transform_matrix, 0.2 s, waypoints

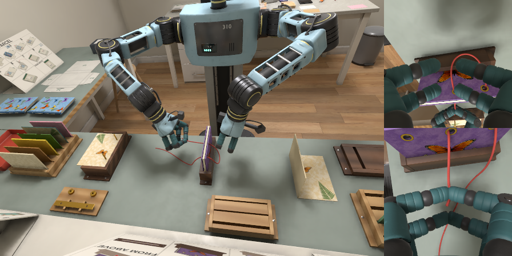R 528 -99 80, 7 50 -86, 99 -13 1, 0, tips 19 -4 109, 19 6 109, -19 5 109, -19 -4 109. L 538 51 100, -4 -24 -97, 98 -19 1, 16, tips 19 16 109, 19 -16 109, -19 -16 109, -19 16 109. Base. Camera 1024 89 643, -70 -21 -68, -17 98 -13
right matrix: 0.107 0.992 0.069 0.528 0.858 -0.127 0.498 -0.099 0.503 0.006 -0.864 0.080; gripper: 0.000; thumb: 0.019 -0.004 0.109; index: 0.019 0.006 0.109; middle: -0.019 0.005 0.109; ring: -0.019 -0.004 0.109
left matrix: 0.184 0.982 -0.036 0.538 0.952 -0.188 -0.242 0.051 -0.245 0.010 -0.969 0.100; gripper: 0.016; thumb: 0.019 0.016 0.109; index: 0.019 -0.016 0.109; middle: -0.019 -0.016 0.109; ring: -0.019 0.016 0.109
base: 0.000 0.000 0.000

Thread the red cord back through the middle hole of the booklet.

right matrix: 0.255 0.957 0.135 0.497 0.848 -0.288 0.445 -0.149 0.465 0.002 -0.885 0.071; thumb: 0.019 0.011 0.094; index: 0.019 -0.015 0.087; middle: -0.019 -0.016 0.087; ring: -0.019 0.016 0.085
left matrix: 0.660 0.745 -0.097 0.529 0.737 -0.668 -0.106 0.062 -0.144 -0.001 -0.990 0.106; middle: -0.019 -0.016 0.110
